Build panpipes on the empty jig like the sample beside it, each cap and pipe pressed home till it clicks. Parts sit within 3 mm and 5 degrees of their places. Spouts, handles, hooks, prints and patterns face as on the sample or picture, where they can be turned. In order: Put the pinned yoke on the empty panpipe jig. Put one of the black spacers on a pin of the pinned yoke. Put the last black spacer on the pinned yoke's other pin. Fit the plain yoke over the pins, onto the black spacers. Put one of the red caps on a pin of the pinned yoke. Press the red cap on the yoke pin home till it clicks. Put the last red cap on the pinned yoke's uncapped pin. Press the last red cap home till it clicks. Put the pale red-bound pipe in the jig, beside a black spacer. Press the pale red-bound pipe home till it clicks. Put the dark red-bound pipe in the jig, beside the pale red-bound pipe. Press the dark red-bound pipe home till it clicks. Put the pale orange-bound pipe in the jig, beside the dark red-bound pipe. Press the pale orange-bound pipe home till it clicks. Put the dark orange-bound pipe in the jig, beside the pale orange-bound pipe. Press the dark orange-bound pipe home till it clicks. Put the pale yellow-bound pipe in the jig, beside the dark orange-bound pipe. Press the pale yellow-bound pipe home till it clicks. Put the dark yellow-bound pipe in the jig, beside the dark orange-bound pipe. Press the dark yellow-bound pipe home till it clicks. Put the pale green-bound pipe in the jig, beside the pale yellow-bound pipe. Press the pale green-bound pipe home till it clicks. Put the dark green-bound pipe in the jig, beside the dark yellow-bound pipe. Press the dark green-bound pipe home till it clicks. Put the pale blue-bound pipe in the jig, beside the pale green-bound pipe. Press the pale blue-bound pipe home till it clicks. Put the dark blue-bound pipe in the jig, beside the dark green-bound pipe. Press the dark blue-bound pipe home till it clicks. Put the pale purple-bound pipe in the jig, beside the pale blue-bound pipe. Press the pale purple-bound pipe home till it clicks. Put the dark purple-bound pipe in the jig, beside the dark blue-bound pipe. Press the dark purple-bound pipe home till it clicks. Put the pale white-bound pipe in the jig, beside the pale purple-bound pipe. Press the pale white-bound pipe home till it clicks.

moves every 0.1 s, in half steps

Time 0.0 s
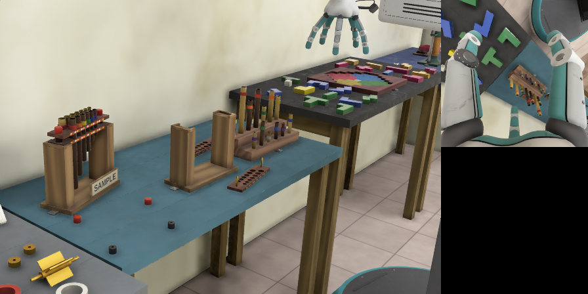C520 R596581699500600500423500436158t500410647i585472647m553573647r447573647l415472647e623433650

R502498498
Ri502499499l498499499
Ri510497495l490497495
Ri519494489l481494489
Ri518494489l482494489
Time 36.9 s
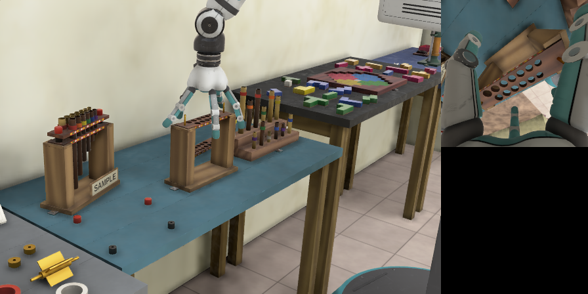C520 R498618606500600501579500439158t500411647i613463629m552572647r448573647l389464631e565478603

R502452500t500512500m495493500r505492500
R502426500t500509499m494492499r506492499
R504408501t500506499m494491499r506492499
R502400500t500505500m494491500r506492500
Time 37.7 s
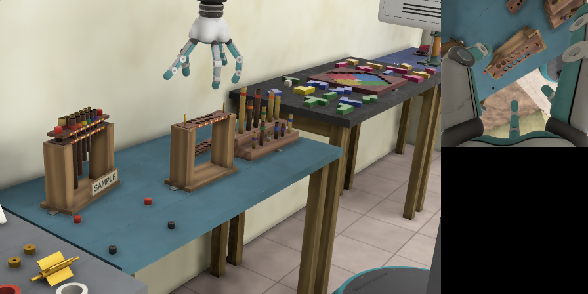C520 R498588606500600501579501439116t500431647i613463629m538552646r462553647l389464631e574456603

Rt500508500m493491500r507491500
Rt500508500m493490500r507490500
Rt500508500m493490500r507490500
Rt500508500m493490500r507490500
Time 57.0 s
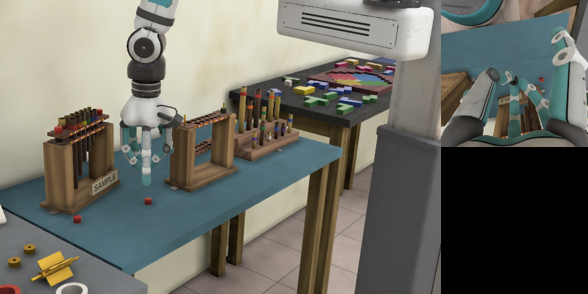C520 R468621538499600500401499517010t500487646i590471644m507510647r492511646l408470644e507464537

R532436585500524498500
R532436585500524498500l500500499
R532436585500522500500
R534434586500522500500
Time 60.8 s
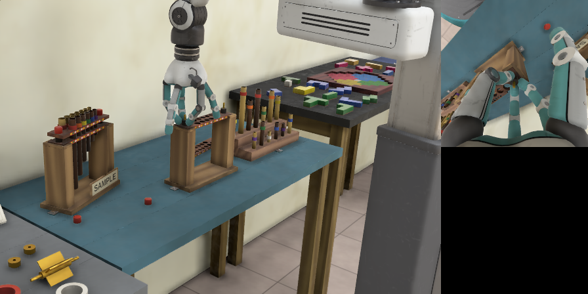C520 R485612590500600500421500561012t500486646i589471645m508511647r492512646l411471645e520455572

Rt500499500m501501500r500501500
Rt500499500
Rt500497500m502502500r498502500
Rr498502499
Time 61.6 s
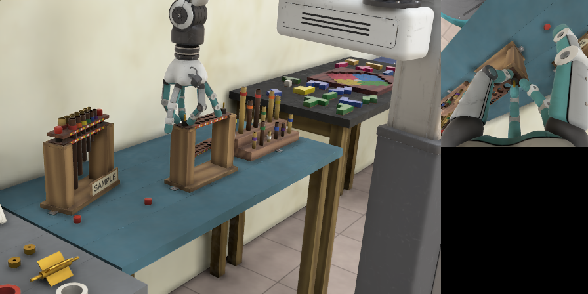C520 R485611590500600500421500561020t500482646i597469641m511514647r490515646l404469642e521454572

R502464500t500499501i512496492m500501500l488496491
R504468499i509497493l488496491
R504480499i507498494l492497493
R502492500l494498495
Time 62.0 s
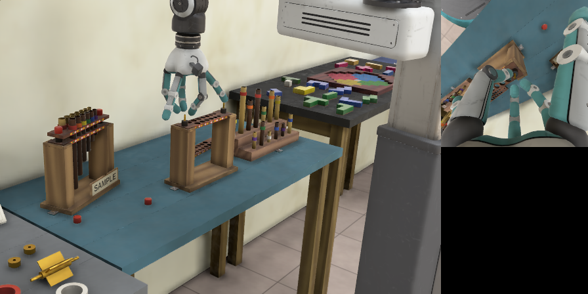C520 R486605590500600500421500561021t500481647i610464632m511515647r489515646l390465632e524449570

Ri502499498
hold
Rt500499500r499501501
Rt500489503i501500499m506508503r493509504
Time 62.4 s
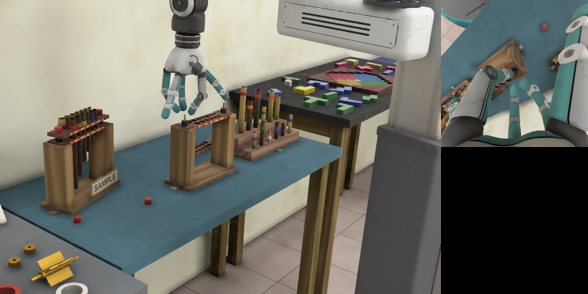C520 R485605590500600500421500561022t500481647i612463630m511515647r489515647l387464629e524449570

Rt500467507m520527507r480527508
Rt500448505m528539505r470542504
Rt500448499m534546498r466546498
Rt500459494i502499498m526536494
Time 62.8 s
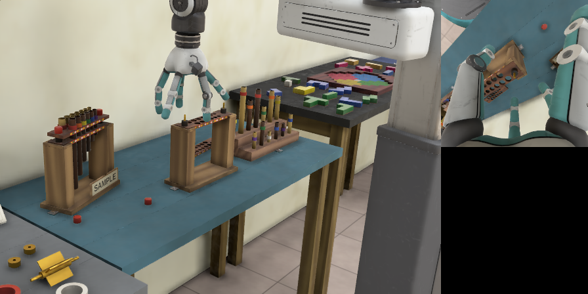C520 R485605590500600500421500561111t500434653i611464631m536549653r463551653l387464629e524449570

Rt500476493m517523493r484522493
Rr493510496
Ri501500499
hold
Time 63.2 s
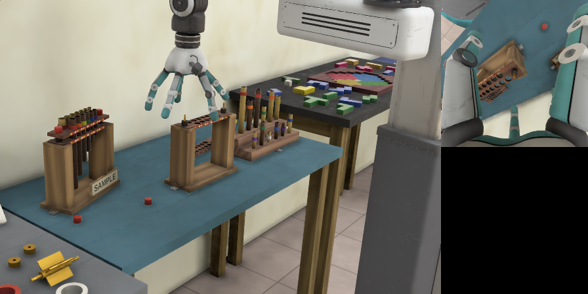C520 R485605590500600500421500561158t500410647i612463630m553572647r448572647l387464629e524449570

hold
R502476500t500509500m498497500r502498500
R502454502500502500500t500513500m496494500r504495500
R505436513500518500500t500512500m494492500r505493500
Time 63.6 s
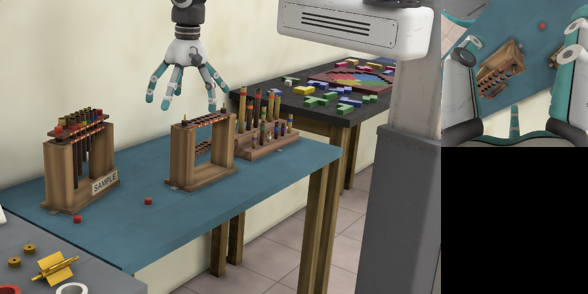C520 R485598591500600500422500563150t500420647i611464631m550568647r450569647l387464629e526446569

R509432525500534500500t500509500m494492500r506492500
R509450533500542500500t500506500m494492500r506492499
R508476537500548500500t500505500m494491500r506492499
R508498539498550500500t500504500m493491500r506492500
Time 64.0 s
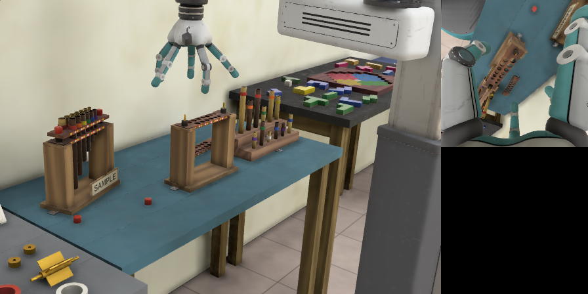C520 R487590598500600500448500585128t500428647i611464631m542558647r458558647l387464629e532440570

R508510539498548500500t500505500m493491500r506492500
R508518539500548500500t500506500m493491500r506491500
R510520539502550500500t500507500m493491500r506491500
R510520539502550500500t500507500m493491500r506491500
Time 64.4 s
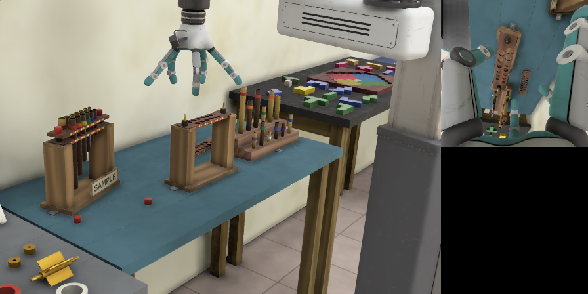C520 R488594607500600500483500599107t500435647i611464631m534547647r465549647l387464629e532444575

R508518539500548500500t500508500m493490500r507491500
R508520537500548500500t500508500m493490500r507490500
R510520539500548500500t500508500m493490497r507490499
R508520539500548500500t500508500m493490493r507490495
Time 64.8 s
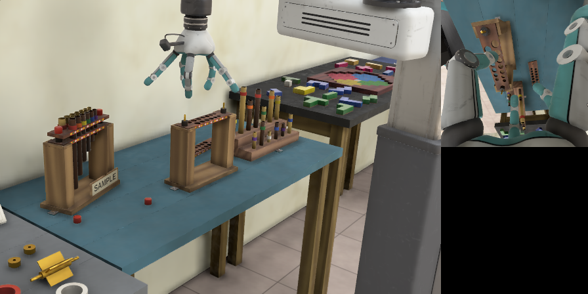C520 R489599616500600500520500598082t500444647i611464631m526536646r472538646l387464629e531449581

R508520537502550500500t500509499m494491490r507490491
R508520537502550500500t500510500m497496494r504495494
R510520539500548500500t500511496m498498496r503496494
R510520539500548500500t500512492
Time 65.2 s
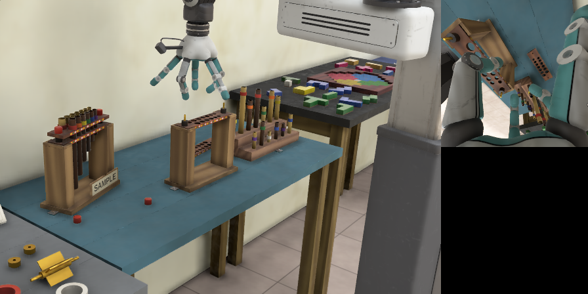C520 R491604624501600500556500583061t500457645i611464631m521529638r478529638l387464629e531454587

R508520537502548502500t500507495m499498498
R508520539502550502500t500502502i500500499m498497498r502497498l502500502
R508520539500550500500t500500499i502499498m501500500r500501500l500499500
R510520537500548500500t500503496m500500501r501500500l500499500
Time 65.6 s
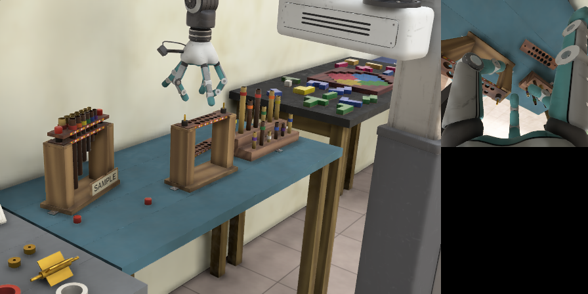C520 R492609633500600500583500556055t500462642i610464632m520528636r480528636l388463629e532460592

R508518537502548500500t500505495i502499498m499499499r501498499l501500500
R510520539500548500500t500502496i502499498m500501500r499500500l500501500
R510520539500548500500i501500499
R508522539502550500500
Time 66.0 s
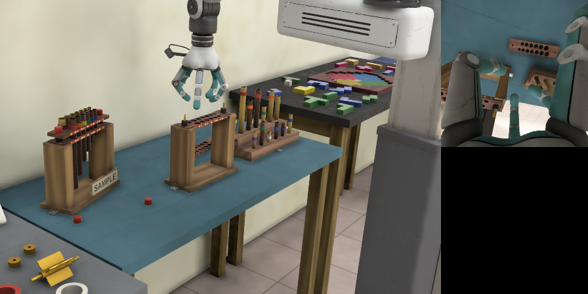C520 R493613641500600500596500527053t500465637i612464630m520528636r480527636l388464630e533467597

R508528539502550500500l499500499
R508542537500548500500i502499498
R508556537500548500500
R508566539502550502500i502499498
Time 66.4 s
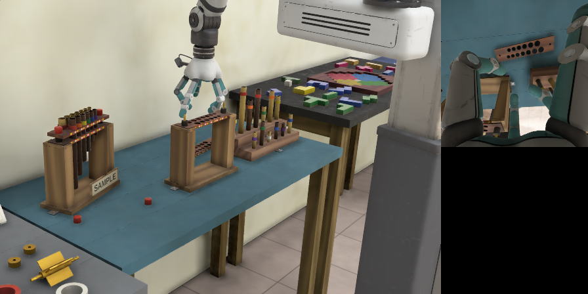C520 R494622649501600500599499489054t500464636i612463630m520529636r479528636l387464629e533478602

R508570539502548502500
R509582535500544500500
R507590530500540500500
R506578520502528500500
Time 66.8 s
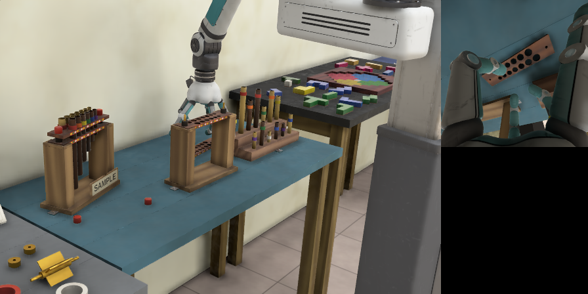C520 R496643658500600499588499453054t500465636i613463629m520529636r479528636l387464629e534498607

R504554511502514500500
R502526502
hold
hold
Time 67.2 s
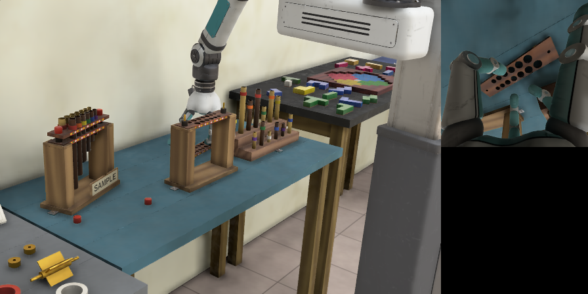C520 R496648658500600500586500450054t500465636i613463629m520529636r479528636l387464629e534507607

hold
R502504500t500501499m500499499r501499499
R502510500t500503499i499501501m499498499r502498499l502500502
R502514498t500501499i500501500m500499499r501500499l500499500
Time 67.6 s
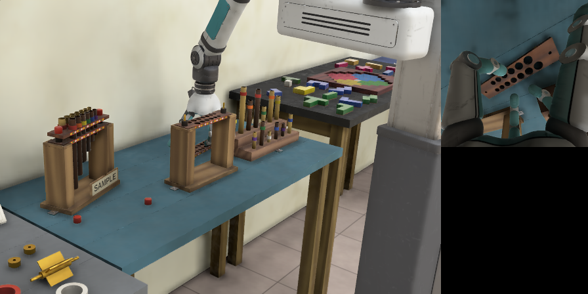C520 R496650658500600500587500450052t500466636i612464630m520528636r480527636l388464629e534508607

R500518498
R500520498t500499500i501500499l499500500
R502518500
R502514500
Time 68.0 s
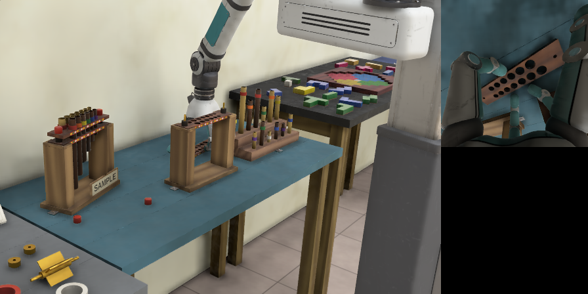C520 R496655658500600500587500450053t500465636i613464629m520527635r480528635l387463629e535513606

R502510498
R500506500
Rt500503497m499499498r501498498
R502502498t500506497m497496497r503496497
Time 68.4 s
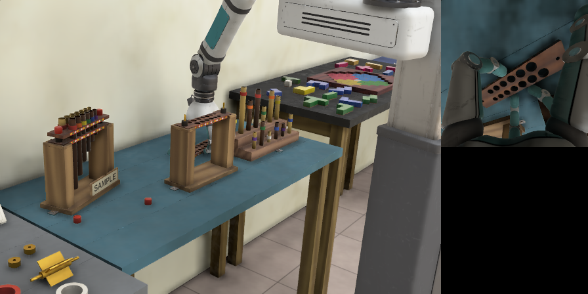C520 R495656658500600500587500450050t500467634i613464629m520527634r481527634l389464631e535515606

hold
R502500500t500503499m497496499r502496499
Rt500498501m500500499r500500499
Rt500499500i496501504m500499499r500499499l501500501
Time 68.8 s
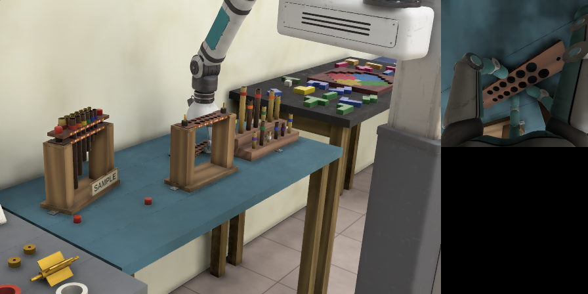C520 R495657658500600500587500450046t500468633i613464629m518525633r482525633l389464631e535516606

R502498498t500501500i494501505l503501502
Rt500503498m499498499r501498499l504501503
Ri495501504l503501503
Ri495502504l506502505
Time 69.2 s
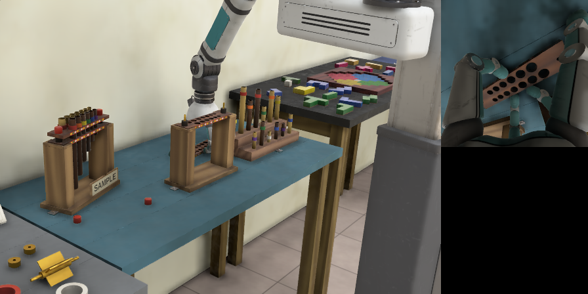C520 R496657658500600500587500450045t500469633i607465634m518525632r482525632l392465634e535515606

Ri495502504
Rl503501503
R502502498i496501503
Rr500498500l501500500
